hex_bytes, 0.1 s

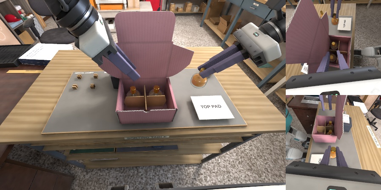R 210 265 328, -68 73 7, 9 0 100, 21. L -30 231 284, 47 86 19, 32 4 -95, 30. Base. Head -3 50. Camera 414, 0 77 64, 100 0 0

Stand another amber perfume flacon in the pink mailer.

90774F8638378037C1E7E7B57956EE7C3706883C40800800800800800
